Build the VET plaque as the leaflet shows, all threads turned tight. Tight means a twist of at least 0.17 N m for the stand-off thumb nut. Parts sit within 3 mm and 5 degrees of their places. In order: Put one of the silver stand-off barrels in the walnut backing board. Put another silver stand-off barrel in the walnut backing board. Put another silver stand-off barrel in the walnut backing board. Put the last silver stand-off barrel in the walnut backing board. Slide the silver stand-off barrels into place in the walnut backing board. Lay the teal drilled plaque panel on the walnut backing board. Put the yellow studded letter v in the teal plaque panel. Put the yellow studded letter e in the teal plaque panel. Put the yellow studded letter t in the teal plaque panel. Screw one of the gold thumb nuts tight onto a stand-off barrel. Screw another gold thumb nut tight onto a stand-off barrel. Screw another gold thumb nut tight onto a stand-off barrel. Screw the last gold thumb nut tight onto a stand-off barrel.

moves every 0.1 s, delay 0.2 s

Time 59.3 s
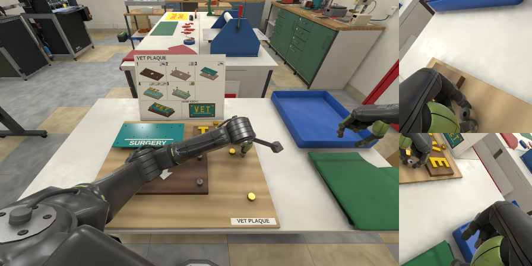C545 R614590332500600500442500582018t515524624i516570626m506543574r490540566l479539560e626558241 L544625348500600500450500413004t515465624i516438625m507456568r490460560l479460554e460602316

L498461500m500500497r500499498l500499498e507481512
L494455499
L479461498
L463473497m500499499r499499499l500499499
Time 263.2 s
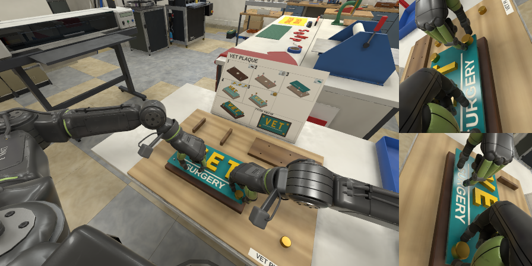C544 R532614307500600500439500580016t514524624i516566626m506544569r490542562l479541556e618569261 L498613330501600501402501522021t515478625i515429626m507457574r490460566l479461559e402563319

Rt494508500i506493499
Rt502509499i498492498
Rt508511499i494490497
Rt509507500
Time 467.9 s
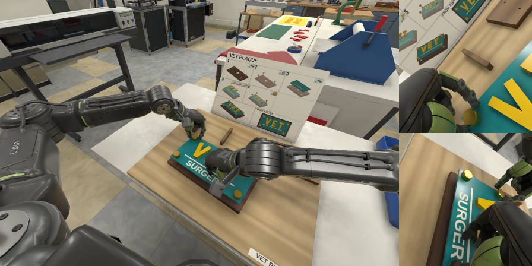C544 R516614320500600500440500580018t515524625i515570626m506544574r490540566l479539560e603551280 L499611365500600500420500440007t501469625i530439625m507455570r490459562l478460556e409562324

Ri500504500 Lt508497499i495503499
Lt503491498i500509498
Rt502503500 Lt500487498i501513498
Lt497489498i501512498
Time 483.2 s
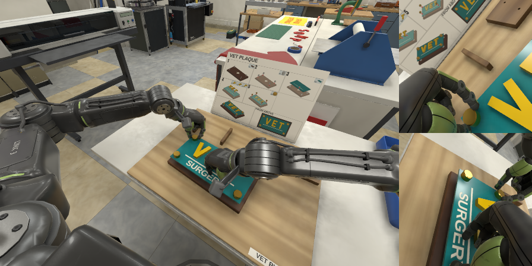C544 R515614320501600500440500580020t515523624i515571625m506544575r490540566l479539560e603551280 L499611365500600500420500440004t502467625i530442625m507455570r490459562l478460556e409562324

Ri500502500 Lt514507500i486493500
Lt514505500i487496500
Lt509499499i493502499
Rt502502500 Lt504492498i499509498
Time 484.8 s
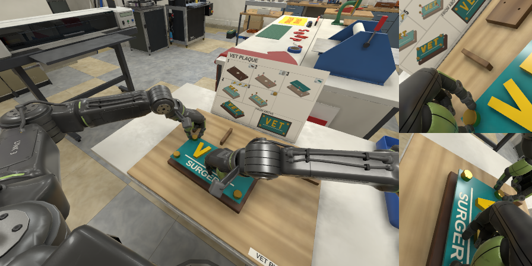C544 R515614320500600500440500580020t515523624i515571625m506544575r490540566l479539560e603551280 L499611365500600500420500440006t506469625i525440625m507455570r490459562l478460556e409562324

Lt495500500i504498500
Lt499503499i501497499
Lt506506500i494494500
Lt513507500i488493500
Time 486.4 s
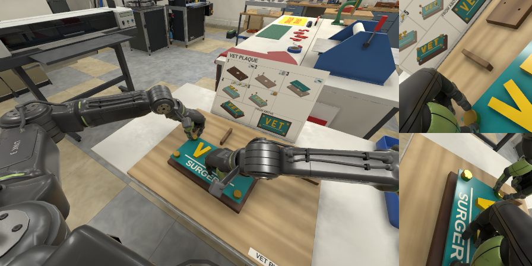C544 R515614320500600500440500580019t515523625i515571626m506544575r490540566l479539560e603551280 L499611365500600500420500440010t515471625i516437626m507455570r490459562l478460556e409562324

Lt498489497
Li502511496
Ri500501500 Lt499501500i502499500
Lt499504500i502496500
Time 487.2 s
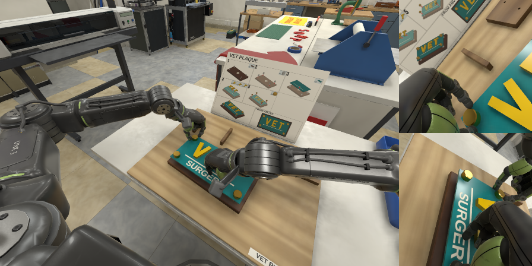C544 R515614320501600500440501580020t515523624i515571625m506544575r490540566l479539560e603551280 L499611365500600500420500440014t511474624i521434625m507455570r490459562l478460556e409562324

Ri500502501 Lt505499500i496501500
Lt503495499i499504499
Rt502503500 Lt501490498i501510498
Lt500487498i502513498
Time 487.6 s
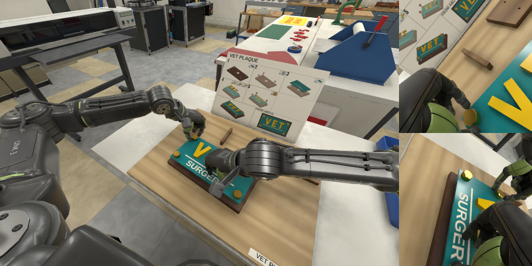C544 R515614320500600500440500580020t515522624i515571625m506544575r490540566l479539560e603551280 L499611365500600500420500440017t516475624i515433625m507455570r490459562l478460556e409562324

Ri500502501 Lt498489498i502512497
Rt502504501
hold
Lt498490498
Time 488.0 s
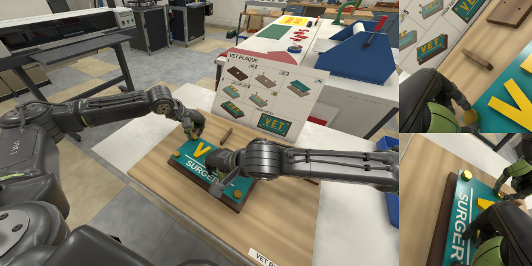C544 R515614320500600501440500580020t515522624i515570625m506544575r490540566l479539560e603551280 L499611365500600500420500440010t517471624i516437625m507455570r490459562l478460556e409562324

Li501511497
hold
Rt502503500 Li502511497
Lt498489497
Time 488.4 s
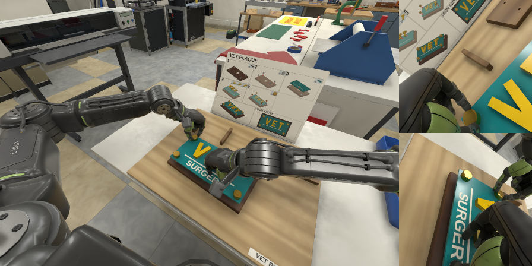C544 R515614320500600500440500580019t515523625i515571626m506544575r490540566l479539560e603551280 L499611365500600500420500440010t515471625i516437625m507455570r490459562l478460556e409562324

Ri500502500
Lt500501500i500501500
Lt500504500i500497500
Rt502502500i500501500 Lt500504500
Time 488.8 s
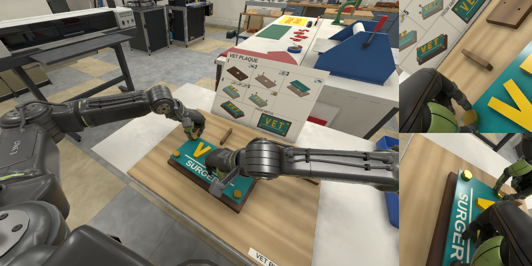C544 R515614320500600500440500580019t515523625i515571626m506544575r490540566l479539560e603551280 L499611365500600500420500440010t514471625i517437625m507455570r490459562l478460556e409562324

Lt501503500i500498499
Ri500501500 Lt502502500i498499500
Lt503501500i498499500
hold
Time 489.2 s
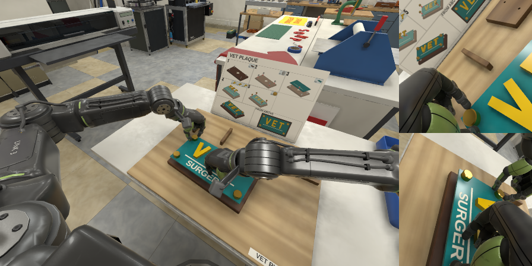C544 R515614320500600500440500580020t515523624i515571625m506544575r490540566l479539560e603551280 L499611365500600500420500440016t515475625i517434625m507455570r490459562l478460556e409562324

Lt502497499i500503499
Lt501492499i501508499
Lt500487498i501512498
Lt497488498i502513497
Li502512497
hold
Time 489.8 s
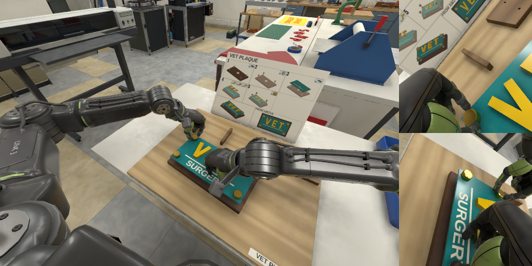C544 R515614320501600500440500580020t515523624i515571625m506544575r490540566l479539560e603551280 L499611365500600500420500440011t518471624i515436625m507455570r490459562l478460556e409562324

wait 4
Ri500500501
hold
Lt501490498
Lt501494499i501507498
Rt501503500 Lt500501499i499500499
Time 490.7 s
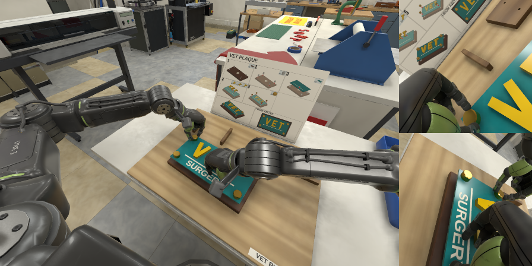C544 R515614320500600500440500580020t515523624i515570626m506544575r490540566l479539560e603551280 L499611365500600500420500440010t516471625i516437625m507455570r490459562l478460556e409562324

Lt500504500i499496500
Ri499501500
Li500498500
hold
Ri500501500 Lt499501500
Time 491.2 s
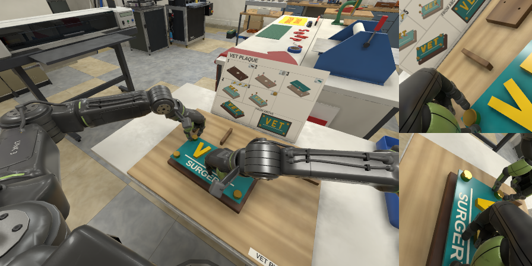C544 R515614320500600500440500580020t515522624i515570626m506544575r490540566l479539560e603551280 L499611365500600500420500440016t517474625i515433625m507455570r490459562l478460556e409562324

Lt499500500
Lm500500502r500500502l500500502
Li500499500m499500502r500501503
Rt502503500 Lt499498499i500500501m499501504r500501504l501501503
Lt499494499i500504500
Lt499495500i500505500
Li500506500
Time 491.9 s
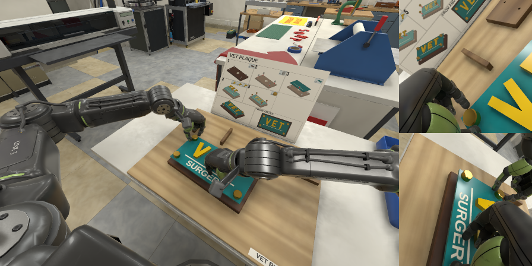C544 R515614320500600500440500580020t515523624i515571625m506544575r490540566l479539560e603551280 L499611365500600500420500440016t516475624i515432625m506456572r490460565l478461558e409562324

Lt500499500i500502500
Lt501495498i501506498m500500499r500500498l500499499
Lt501492498i501509497m500500497r500500497l500500497
Lt501492498l501500497
Ri500501500 Lt500491498i501509498m500500497r500500497l501500497
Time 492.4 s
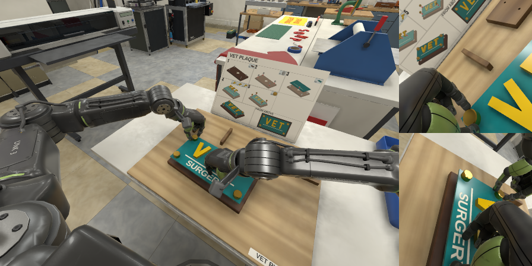C544 R515614320500600500440500580020t515523624i515571625m506544575r490540566l479539560e603551280 L499611365500600500420500440011t515472624i515436626m506456574r491460565l479461559e409562324

Lm500500497r500500497
Ri501501500 Lm500500497l500500498
Lt501491498m500500497r499500497l500500498
Rt502503500
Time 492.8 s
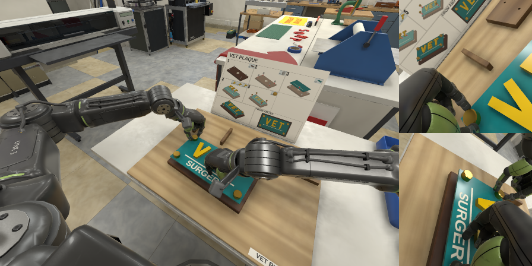C544 R515614320500600500440500580020t515523624i515571625m506544575r490540566l479539560e603551280 L499611365500600500420500440011t515471624i515436626m506456570r491460562l479461555e409562324

Lm500500497r500500497l500499498
hold
Lm500500497r500499498l500499498
hold
Lm500499498l500499499
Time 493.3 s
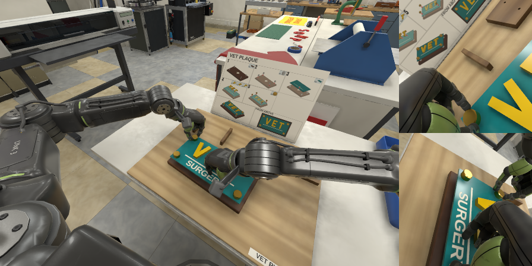C544 R516614320501600500440500580020t515523624i515571625m506544575r490540566l479539560e603551280 L499611365500600500420500440011t515471624i515436626m506456566r490460558l479460553e409562324

Lm500499498r500499499
Ri499500501
hold
Lr499498499l500499500
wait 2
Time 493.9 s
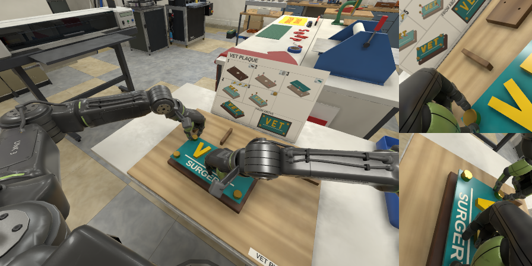C544 R515614320500600500440500580020t515522624i515570625m506544574r490540566l479539560e603551280 L499611365500600500420500440011t515471624i515436626m506455562r490458556l478459551e409562324

Rt501504501
hold
L500501501
Ri500501500
Rt502503500 L500501501
hold
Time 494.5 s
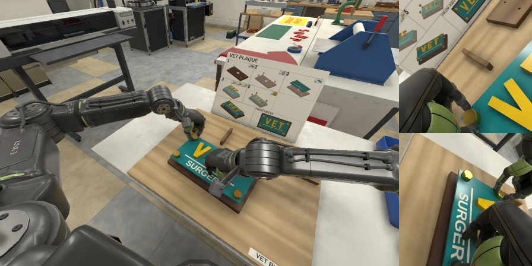C544 R515614320501600500440500580019t515523625i515571626m506544574r490540566l479539560e603551280 L499611366500600500420500440011t515471624i515436626m506455562r490457556l478458551e409562324

hold
Lt500492498i501507498m500500501r500500501
Lt500502500i500498500m500500502l500500501
Rt502503499 Lt500505500i500495500m500500503r500501502l500501502
Rt502502499 Lr500501502
Lm500500502r500501502l501501502
Ri500501500 Lm500500502r500500502l501500502
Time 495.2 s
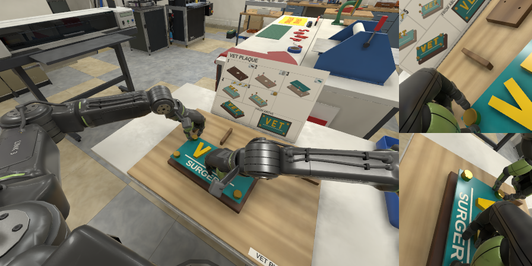C544 R515614320501600500440500580020t515523624i515571625m506544574r490540566l479539560e603551280 L499612366500600500420500440016t515474624i515433626m506455565r490458558l478458552e409562324

hold
Rt502504500 Lt500497500i500503500m500500502r500500501
Ri501501501 Lt501492499i501509499r500500501l500500501
Rt502504501 Lt500487498i501513498
L501500500t498488498i501512498r500500501
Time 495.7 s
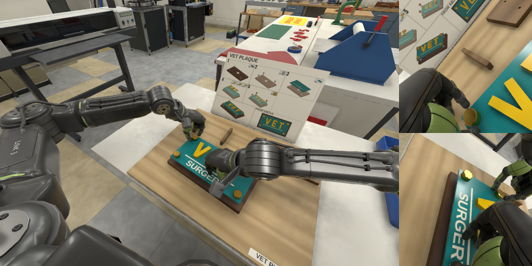C544 R515614320500600500440500580020t515522624i515571625m506544575r490540566l479539560e603551280 L499612366500600500420500440016t515475624i515432626m506455567r490458560l478459555e409562324

Li502511498
Lt497489497i503510497m500500501
Lt497488497i504511497
Lt497487498i505511497l501500501
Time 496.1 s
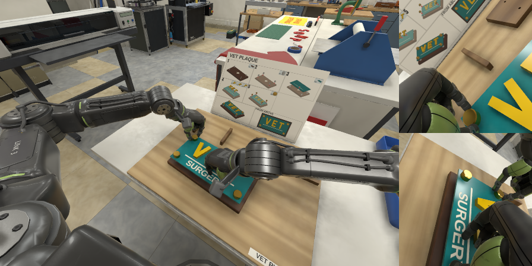C544 R516614320500600500440500580019t515523624i516571626m506544575r490540566l479539560e603551280 L499612366500600500420500440011t514472624i516437626m506455568r490458561l478459555e409562324

Ri499500500 Lt497486498i504511497
Lt498486498i504512497
Lt499485498i502512497
Li501512497
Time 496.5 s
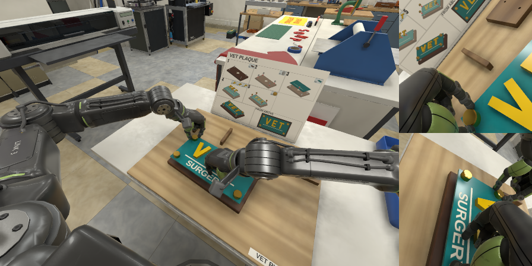C544 R515614320500600500440500580019t515523625i515571626m506544575r490540566l479539560e603551280 L499612366500600500420500440008t507470625i523439626m506455569r490458561l479459556e409562324

Lt497497500i503502500
Lt496499500i503499500
Lt496501500i504497500r500500501
Lt498503500i501496500
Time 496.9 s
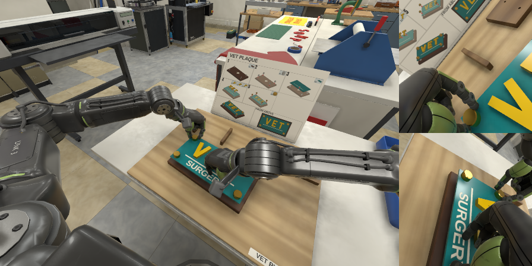C544 R515614320500600500440500580019t515523625i515571625m506544575r490540566l479539560e603551280 L499612366500600500420500440004t502467625i529442626m506455569r490458561l479459556e409562324

Lt505506500i496494500
Lt511508500i489493500
Ri501500500 Lt514507500i486494500
Lt511502499i489498499
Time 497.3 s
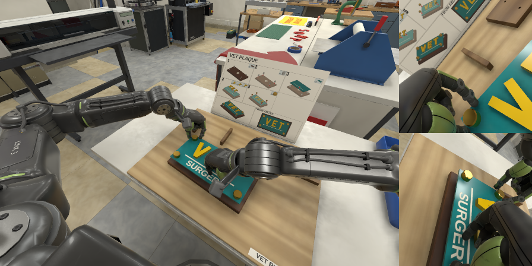C544 R515614320500600500440500580019t515523625i515571625m506544575r490540566l479539560e603551280 L499612366500600500420500440010t502471625i528436626m506455569r490458562l479459556e409562324

Lt506495499i495505499
Lt503489498i500511498
Lt501487498i501513498
Lt499489498i502511498
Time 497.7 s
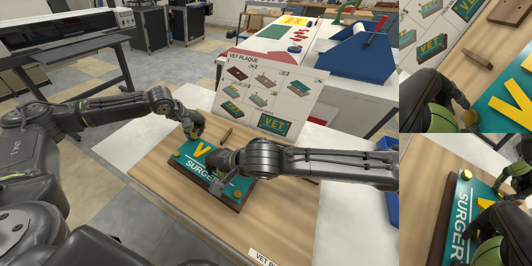C544 R515614320501600500440501580020t515523625i515571625m506544575r490540566l479539560e603551280 L499612366500600500420500440014t515473624i515435625m507455569r490458562l479459556e409562324

Lt498489497
Lt497488497i503510497
Lt497488497i504511497
Ri499500500 Lt497487498i505511497
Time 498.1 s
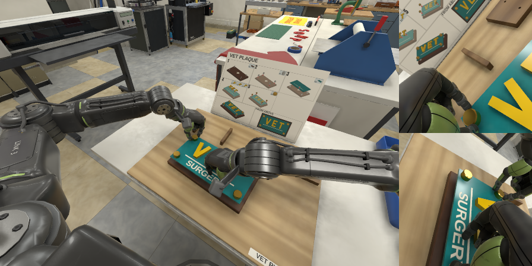C544 R516614320501600500440501580020t515523625i515571625m506544575r490540566l479539560e603551280 L499612366500600500420500440011t513472624i516437626m507455569r490458562l479459556e409562324

Lt497486498i504512497
Rt502503499 Lt498485498i503512497
Li502512497
Lt502486498i500512497
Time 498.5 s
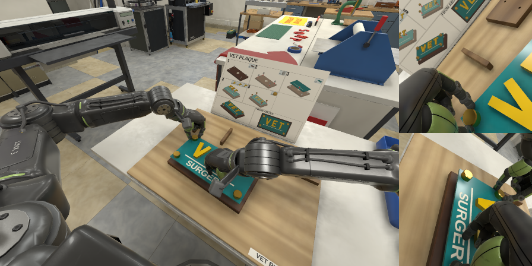C544 R515614320501600500440501580019t515523625i515571625m506544575r490540566l479539560e603551280 L499612366500600500420500440008t506469625i523439626m506455569r490458562l479459556e409562324

Lt497498500i503501500
Lt495501500i504497500
Ri500501501 Lt497502500i503496500
Rt503504501 Lt502505500i498494500
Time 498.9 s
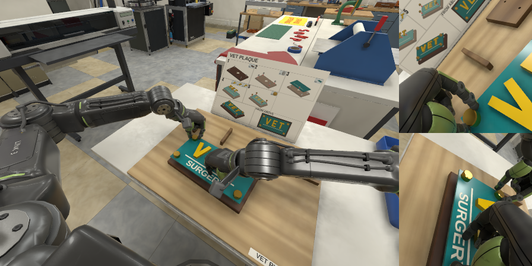C544 R515614320500600500440500580020t515522624i515571625m506544575r490540566l479539560e603551280 L499612366500600500420500440004t501467625i529442626m506455569r490458562l479459556e409562324

Lt509507500i491493500
Rt502505501i500501501 Lt514507500i487493500
Lt513504500i488497500
Lt508499499i493502499
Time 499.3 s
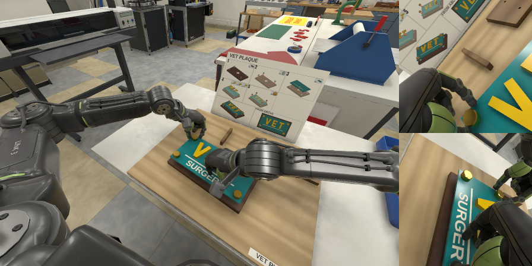C544 R515614320500600500440500580020t515523624i515571626m506544574r490540566l479539560e603551280 L499612366500600500420500440013t505472625i525434626m506455569r490458562l479459556e409562324

Lt504492498i498509498
Lt502488498i501513498
Lt499488498i502511498
Rt503504500i501501500 Lt498489498
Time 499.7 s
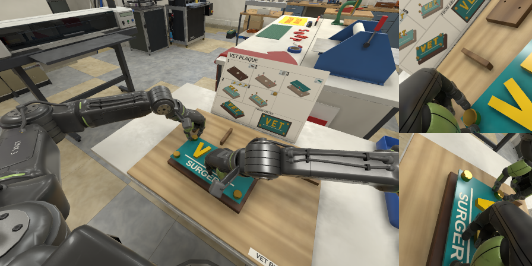C544 R515614320500600500440500580019t515523625i515570626m506544574r490540566l479539560e603551280 L499612366500600500420500440012t515473624i516436625m507455569r490458562l479459556e409562324

Lt497489497i503510497
Lt497488497i503511497
Ri500501500 Lt496487497i504511497
Lt496486498i504512497
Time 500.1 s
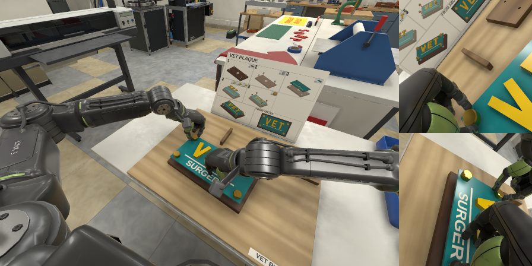C544 R516614320500600500440500580019t515523625i515571626m506544575r490540566l479539560e603551280 L499612366500600500420500440011t513472624i518437626m507455569r490458562l479459556e409562324

Rt502503499i500501499 Lt497485498i503512497
Lt499485498i502512497
Li500512497
Rt502503500i499499500 Lt497497500i503502500
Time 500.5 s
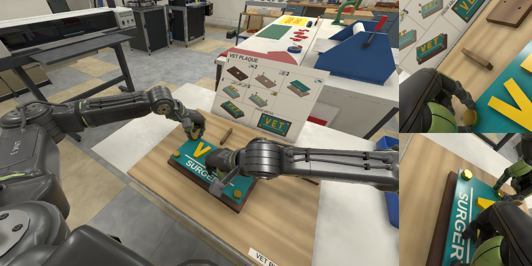C544 R516614320501600500440501580020t515523624i515572625m506544575r490540566l479539560e603551280 L499612366500600500420500440007t505469625i524440626m506455569r490458562l479459556e409562324

Ri499499501 Lt496500500i504498500
Lt496501500i505497500
Lt500503500i501495500
Rt502504501 Lt506506500i494493500
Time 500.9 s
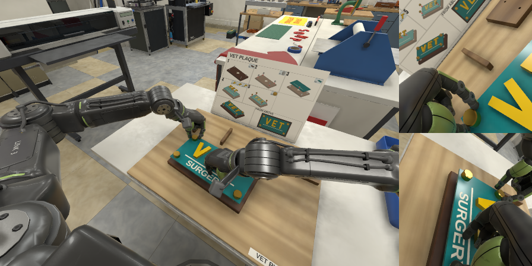C544 R515614320500600500440500580020t515523624i515571625m506544574r490540566l479539560e603551280 L499612366500600500420500440005t500467625i529441626m506455569r490458562l479459556e409562324

Lt513507500i488493500
Lt514506500i486495500
Lt510501499i491500499
Lt505494499i496507499
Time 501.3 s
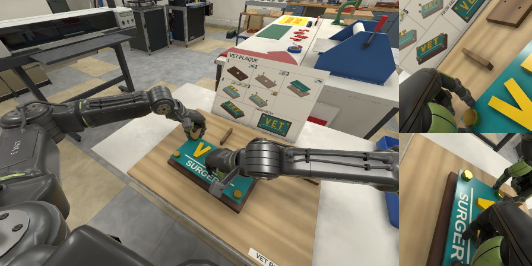C544 R515614320500600500440500580019t515523624i515571625m506544574r490540566l479539560e603551280 L499612366500600500420500440015t509473625i522433626m506455569r490458562l479459556e409562324

Lt502489498i500512498
Lt501488498i501512498
Lt498489498
Rt503503500i501500501 Li503510497
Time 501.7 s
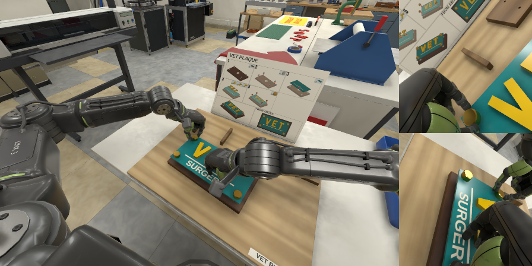C544 R515614320501600500440501580019t515523625i515571625m506544574r490540566l479539560e603551280 L499612366500600500420500440011t515472624i515436626m507455569r490458562l479459556e409562324

Lt497488497i504511497
Lt497487497i505511497
Lt496486497i504511497
Lt497486498i503512497
Lt498485498i502512497
